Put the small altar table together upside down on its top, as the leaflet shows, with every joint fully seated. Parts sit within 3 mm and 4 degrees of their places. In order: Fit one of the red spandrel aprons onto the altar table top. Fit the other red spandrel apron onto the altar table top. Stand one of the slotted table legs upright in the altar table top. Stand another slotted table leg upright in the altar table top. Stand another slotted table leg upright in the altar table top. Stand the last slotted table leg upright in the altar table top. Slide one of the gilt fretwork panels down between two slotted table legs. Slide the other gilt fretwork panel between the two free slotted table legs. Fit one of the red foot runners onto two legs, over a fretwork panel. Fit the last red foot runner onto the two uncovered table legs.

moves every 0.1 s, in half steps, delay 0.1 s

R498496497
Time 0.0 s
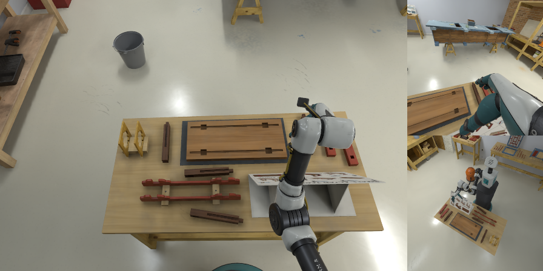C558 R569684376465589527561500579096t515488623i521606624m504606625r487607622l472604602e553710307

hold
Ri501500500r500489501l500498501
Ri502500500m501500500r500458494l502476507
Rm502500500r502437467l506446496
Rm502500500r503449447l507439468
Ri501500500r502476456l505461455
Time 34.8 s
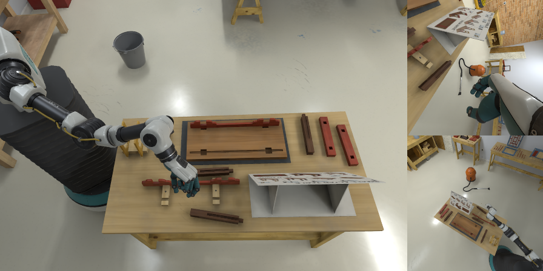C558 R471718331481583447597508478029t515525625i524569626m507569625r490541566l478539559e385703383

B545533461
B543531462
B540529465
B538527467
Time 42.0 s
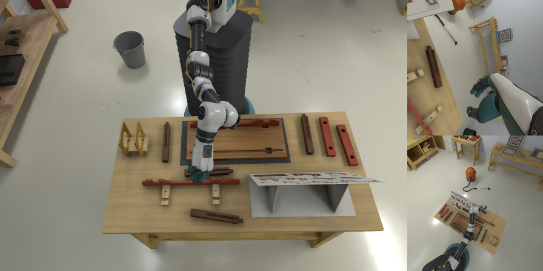C558 R480718349445583490528508404029t515525625i524569626m507569625r490541566l478539559e483703449

hold
hold
hold
hold
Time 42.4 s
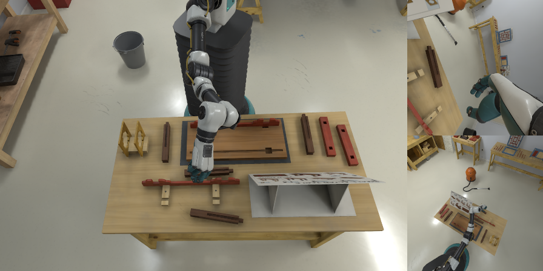C558 R480718349445583490528508404029t515525625i524569626m507569625r490541566l478539559e483703449

R499518511497506500500
R500544516497512500500
R499574524496516501500
R497588528494518499500
R493596536494520499500
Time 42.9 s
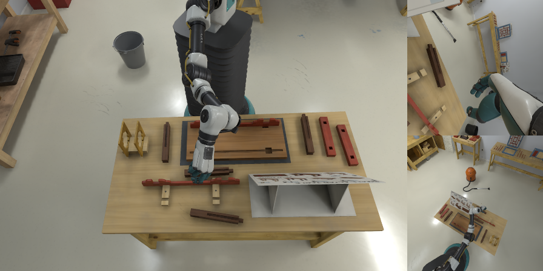C558 R480728352444582493521505402029t515525625i524569626m507569625r490541566l478539559e477711452

R488598540494520499500
R487600541494518499500
R485600540496514498500
R483596539498512497500
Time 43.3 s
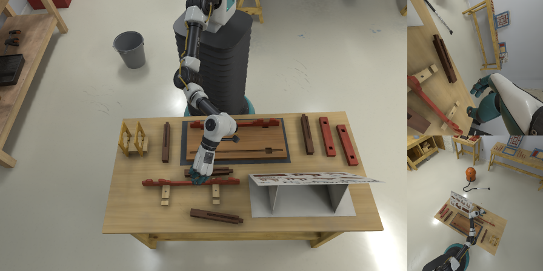C558 R479745358443582496509502400029t515525625i524569626m507569625r490541566l478539559e470717456

R480588536499512498500
R484576528
R491566517
R495550509
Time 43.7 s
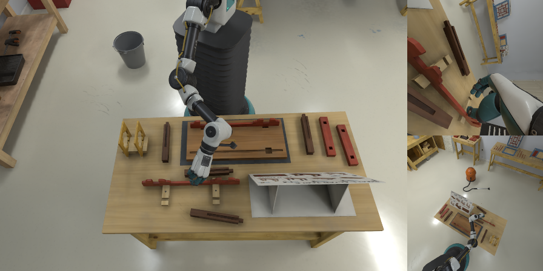C558 R475764364444583499502501400029t515525625i524569626m507569625r490541566l478539559e464723461

R494536505
R495516504
hold
hold
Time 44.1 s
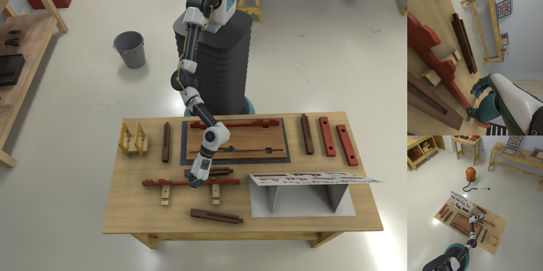C558 R474772365444583500502501400029t515525625i524569626m507569625r490541566l478539559e465727463

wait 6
R498494501
hold
hold
hold
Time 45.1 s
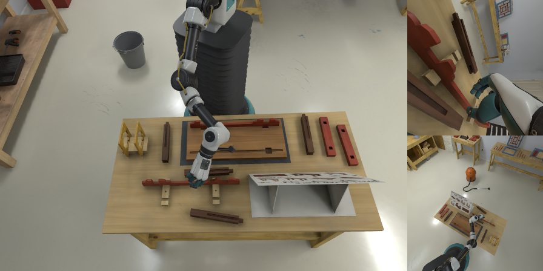C558 R474772365444583500502501400029t515525625i524569626m507569625r490541566l478539559e466726463

R496512501497502500500t500502500i500499500
R490526500t500507498i499497499m499498499r500500499
R487536500t500503500i500497500m499497501r500499500
R487532500t500507498i500496499m499497499r500500499
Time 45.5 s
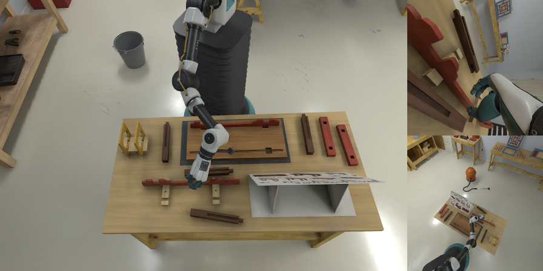C558 R473776364444583499501500400024t515529624i523567625m506568625r490541566l478539559e467728463

R490526503t501512497i499494499m500495499r500500497l501501498
R494518505t500498500i500499500m500499500r501500500l501500501
R495506504r500500501
Ri501503501
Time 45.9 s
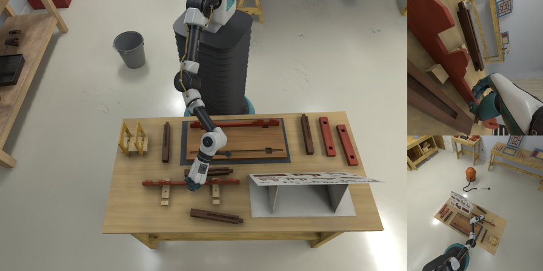C558 R471781364444583499501500400015t515534623i523563625m506564625r490540565l479539559e468730464

R500496503
hold
hold
Rt500505500i500495500m500495500
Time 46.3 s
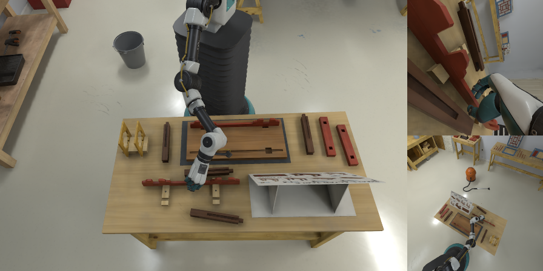C558 R471781364444583499501500400022t515528624i524565625m506565625r490540566l479539560e469730464

hold
Ri500494500m500495500
Rt500503500i500494500m500495500
Rt500503500i500495500m500495500
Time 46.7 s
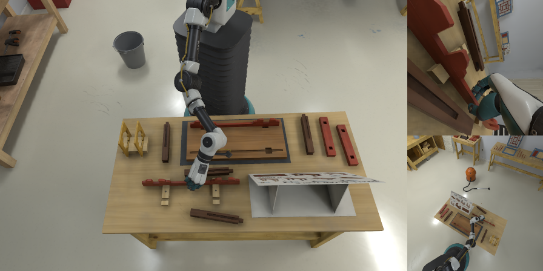C558 R471781364444583499501500400012t515533624i524560626m506560625r490540566l479539560e469730464

Rt500503500i500494500m500495500
Rt500499500i500499499m500495500
Rt500505499i499496499m500498499l500500499
Rt501513496i498493497m500495497r500500497l500500498
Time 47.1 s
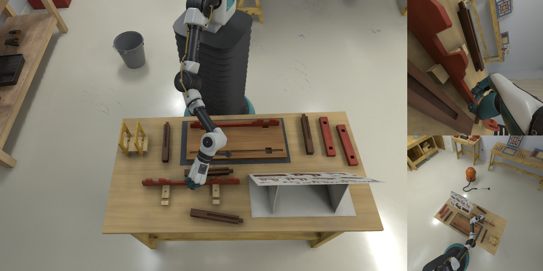C558 R471781364444583499501499400008t515533624i524556626m506556626r490540566l479539560e469730464

Rt502520493i497490496m500493495l501500497
Rm499492495r500500497
Rt502519493i498489496m499490495r500500497l501501497
Rr500500497
Rr500500497l500500498
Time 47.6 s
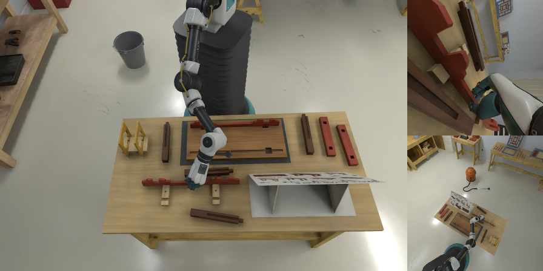C558 R471781364444583499501500400005t515536624i524556626m506556625r490540562l479540556e469730464

Rr500500497l500500498
hold
Rr500501497l500501498
hold
hold
Rr500501499l500501498
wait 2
Rr499501499l501499502
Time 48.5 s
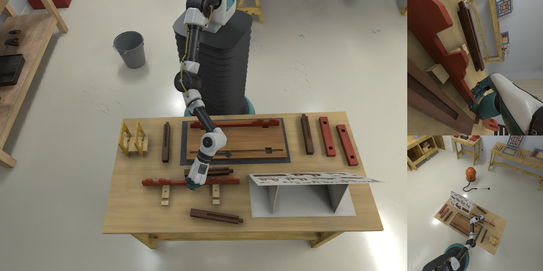C558 R471781364444583499501500400005t515536624i524556626m506555625r490542557l478541551e469730464

hold
hold
Rl501499501
hold
Rl501499501
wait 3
R498468504
R498438504
R498408501
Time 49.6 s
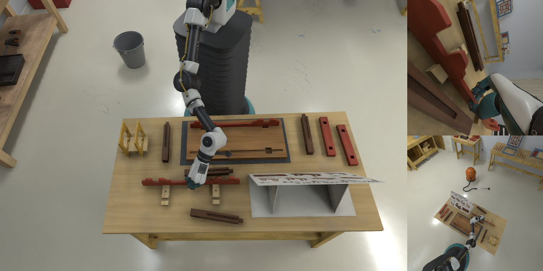C558 R471779364444583499501500400005t515536624i524556626m506555625r490542556l479539553e468729464

R504402502
R519400511
R539412527
R563434547
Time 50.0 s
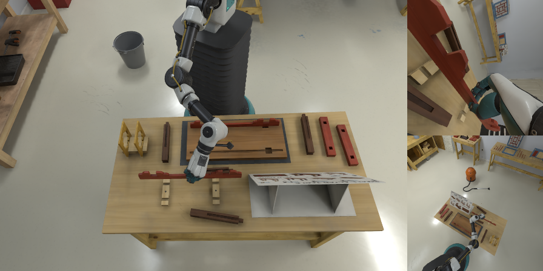C558 R473761365444583499501499400005t515536624i524555626m506555625r490542556l479539553e460721461

R580456559501500502500
R593478572
R599494577
R602504578
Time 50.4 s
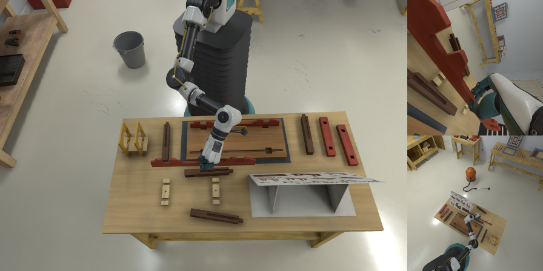C558 R491754378444583499502499400005t515536624i524555626m506555625r490542556l479539553e464725462

R605508578
R602512578
R598516576
R589524570499502498500
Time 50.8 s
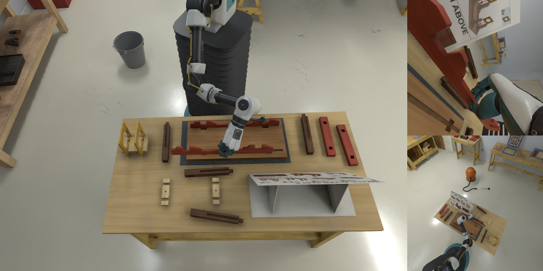C558 R508756391444583499501500400005t515536624i524555626m506555625r490542556l479539553e477736468

R580532562
R553544545
R528554526
R506550511
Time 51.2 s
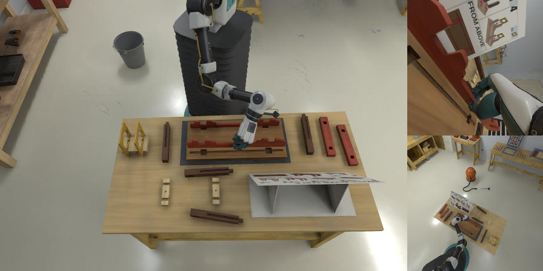C558 R522765401444583499501499400005t515536624i524555626m506555625r490542556l479539553e493746479

R499540506
R498520504
R500506503
hold
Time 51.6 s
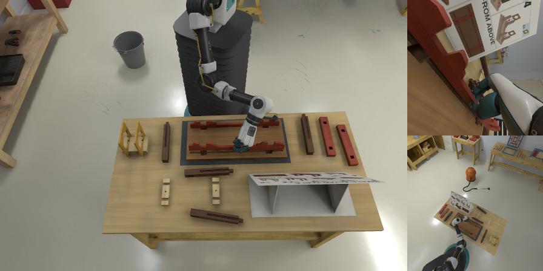C558 R522771402444583499501499400005t515536624i524555626m506555625r490542556l479539553e493748481

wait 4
R500500503
R500504503
R500510503
R498508501
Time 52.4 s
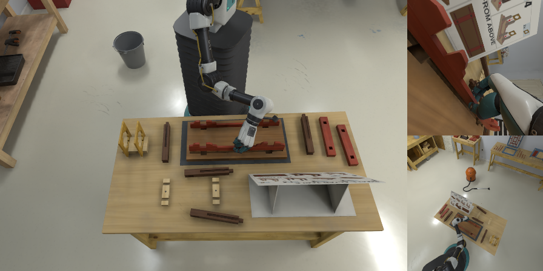C558 R522772402444583499501499400005t515536624i524555626m506555625r490542556l479539553e493748481

R498504501
hold
R500496503
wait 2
R500496503
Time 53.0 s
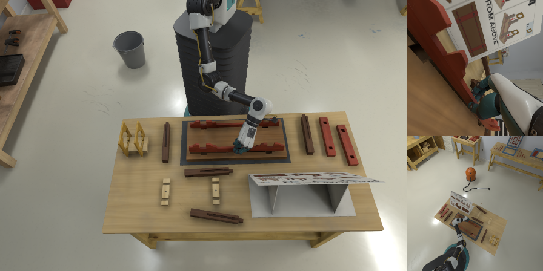C558 R522774402444583499501499400005t515536624i524555626m506555625r490542556l479539553e493748482

R501498504
R501502504
R501504504
R500504503
R498502501
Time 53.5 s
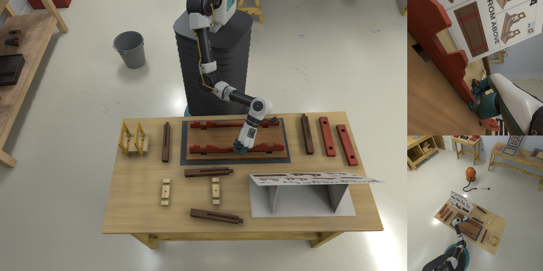C558 R523775402444583499501499400005t515536624i524555626m506555625r490542556l479539553e493748482

R498502501
R498502501
R498502501503498500500
R498504501506498498500
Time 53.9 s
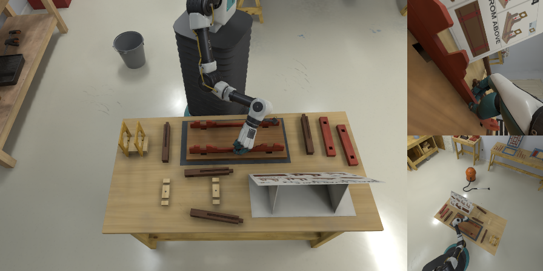C558 R522776402444583499501500400005t515536624i524555626m506555625r490542556l479539553e493748482

R498504501
R498504501503500498500
R500496503498500501500
Rl500499501
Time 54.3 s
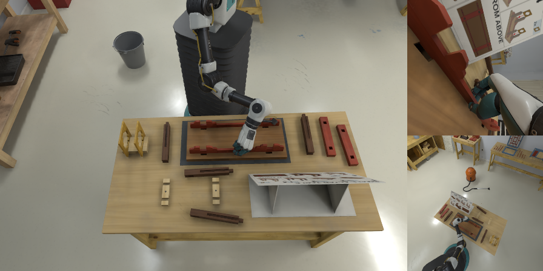C558 R522777401445584501501502400005t515536624i524555626m506555625r490542556l479539553e493748482

Ri498491497
hold
hold
hold
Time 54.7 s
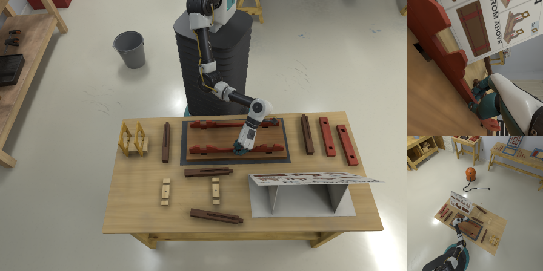C558 R522776401444583500501501400005t515536624i524555626m506555625r490542556l478538554e493748482

R500494503
R500490503
R500488503
hold
hold
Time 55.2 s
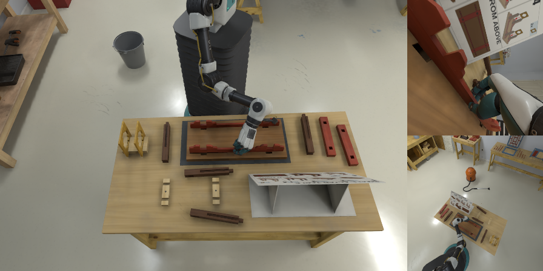C558 R522775401444583500501501400005t515536624i524555626m506555625r490542556l478538554e493748482

R500494503
R500496503
R498500501
R498504501
R500506503499500498500
R500504503
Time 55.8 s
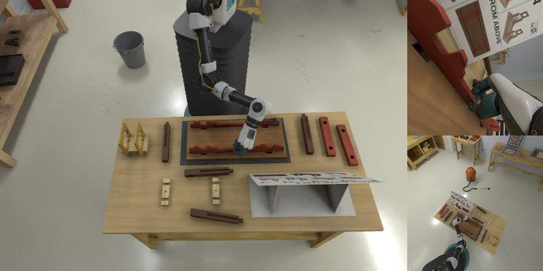C558 R522776401444583500501501400005t515536624i524555626m506556625r490542556l478538554e493748482

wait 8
R500498503
hold
hold
Rt501511496i499495498m500494497
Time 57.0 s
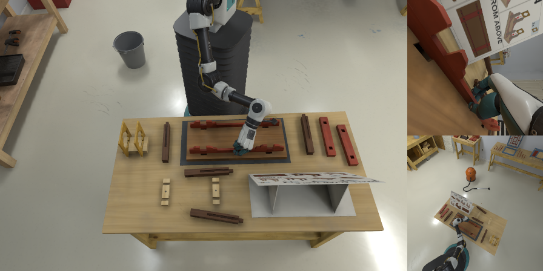C558 R522777401445584499501500400005t515536624i524555626m506555625r490542556l478538554e493748482

Rt500501500i500499500m500499500
Rt500498500i500502500m500502500
Rt500497500i500504500m500504500
R498498501t500492500i500513500m500511500r500499502l500500501
Rt500478499i502526499m500521500r500499504l501500502
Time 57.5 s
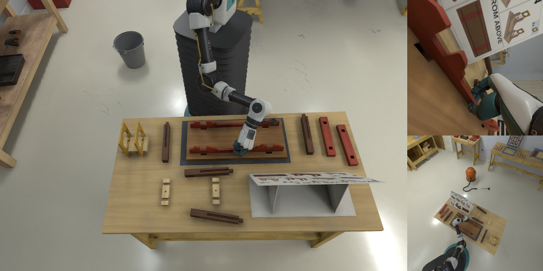C558 R523777401445584499501500400010t515532624i524557626m506558625r490542556l478538554e493748482

Rt500479500i500526498m500522500
Rt500486500i499528497r500499506l501500502
Ri497517497l501500502
R500496503i499501501r500499505
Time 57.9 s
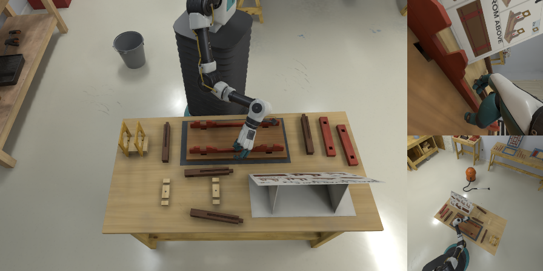C558 R522777401445584499501500400058t515511624i524588623m506581625r490541562l479538556e492748482

Ri500492502r500500502l500500501
Ri501491503r500500502l500501501
hold
Rl500501501
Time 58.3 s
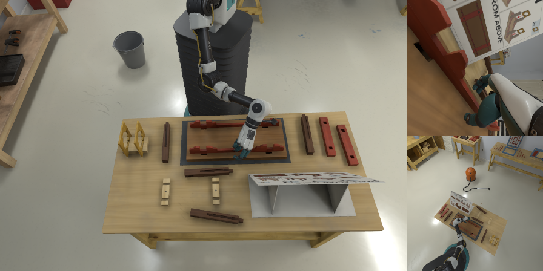C558 R522777401445584499501500400057t515511624i524584625m506582625r490540565l478538558e492748482

Ri500499500l500500501
hold
R502484503
R510460503
R513438500
R512426499
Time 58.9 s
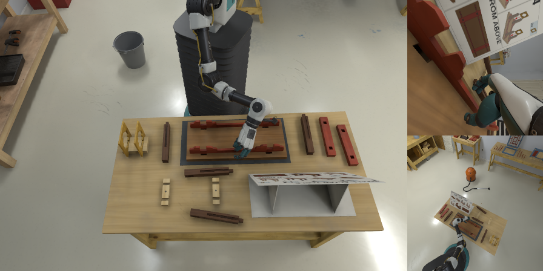C558 R523773401445584499501500400056t515511624i524582626m506582625r490540566l478539559e494747481

R497432490500500497500
R474438477
R446452461500498497500
R421468448
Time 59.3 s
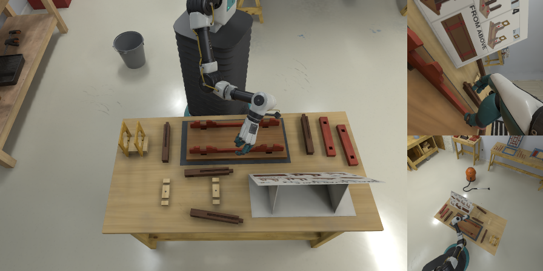C558 R523762399446584499502500400056t515511624i524582626m506582625r490540566l478539559e493744477

R406486439500496497500
R398504435499496496500
R403518439499496496500
R410528444499498496500
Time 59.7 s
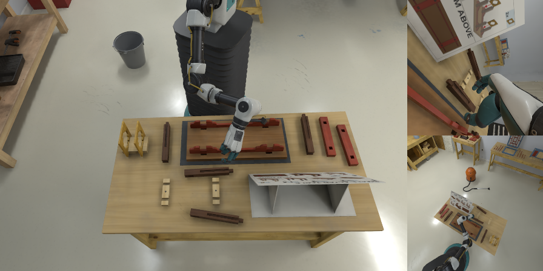C558 R506759387448585498504501400056t515511624i524582626m506582625r490540566l478539559e475736468

R428534457499498496500
R452542474
R474546490
R487544500
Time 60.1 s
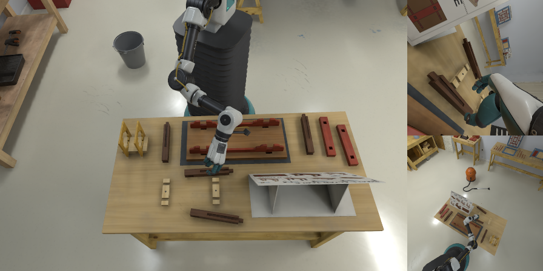C558 R491767378450586498505500400056t515511624i524582626m506582625r490540566l478539559e462728465

R494532502
R497514502
hold
hold
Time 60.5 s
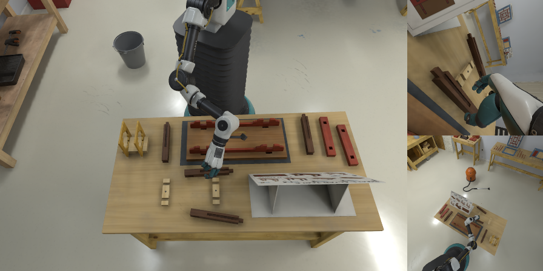C558 R490774377450586498505500400056t515511624i524582626m506582625r490540566l478539559e462731467

hold
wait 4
R497512502t500505500i500496500m500495500
R491528502t500512500i500488500m500488500
R490540503t500512500i500488500m500488500
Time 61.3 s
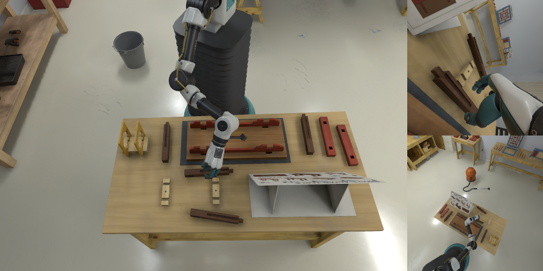C558 R489776377450586498505500400052t515513624i524580626m506580625r490540566l478539559e462731467

R490534503499500498500t500511500i500487500m500488500
R492528503t500510500i500488500m500489500
R494518502t500510500i500494500m500495500
R497508502t500499500m500499500
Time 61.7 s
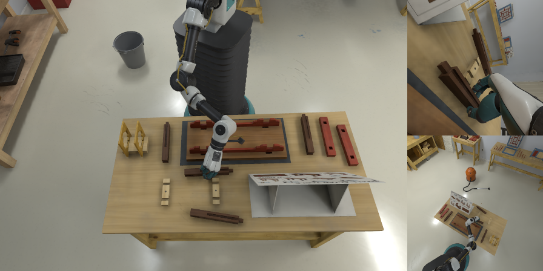C558 R488782377450587497505500400025t515525625i524565626m506565626r490540566l478539559e463734469

Rt501510497i499494498m500496498r500500499l501501499
Rt503521493i498489496m499490495r500500497l501501498
Rt504528490i498486495m499487494l501501497
Rr500500497
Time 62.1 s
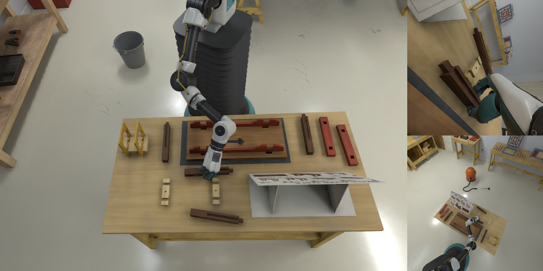C558 R487783377450587497505500400023t515527624i524564625m506564625r490540564l479540558e463734469

Rt504528490i498485495m500486495r500500497l501500498
Rl500500498
Ri498484495r500500497l500500498
hold
Rt503528490r500501497l500501498
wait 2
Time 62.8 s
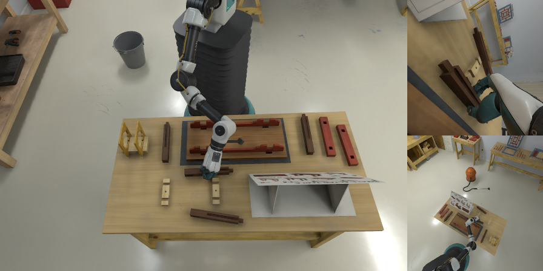C558 R487783377450587497505500400022t515527624i524564626m507564625r490541559l478540553e463734469

Rr500500498l502498501
Rr500500499
hold
Rl501499501
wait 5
R498472501
R500446500
R508424501495504497500
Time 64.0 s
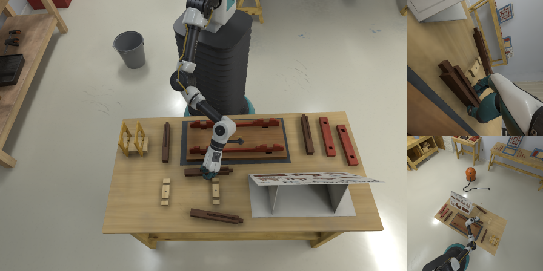C558 R487783378451587498505500400022t515527624i524564626m507564625r490541558l480538554e462734469

R518422506491510492500
R531422514486516486500
R540424519482520481500
R549436523479522476500
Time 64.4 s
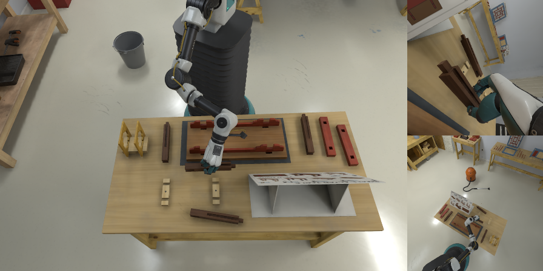C558 R490769378455589495500494400022t515527624i524564626m507564625r490541558l480538554e458727466

R549448523477524475500
R549458523477526475500
R547460521476526476500
R549462523476524476500
